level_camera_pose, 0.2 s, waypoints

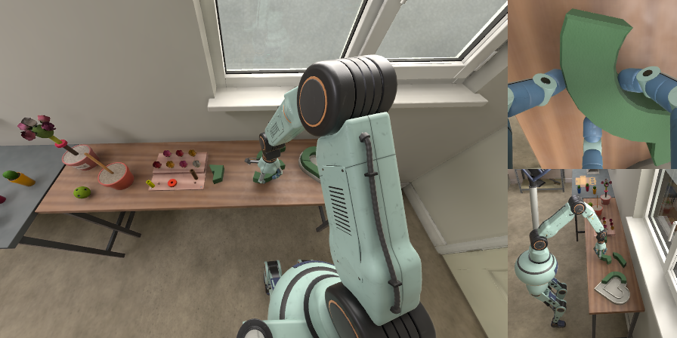R 64 700 402, 0 100 -1, 57 0 82, 47, tips 0 -31 146, 28 16 147, -27 16 147. Base. Camera 763, 0 84 53, 100 0 0
R516675350500600499557500582047t500500500i500500500m500500500 B500500500

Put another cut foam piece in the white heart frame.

R525668353500600499537501593033t500502500i497497499m502499500
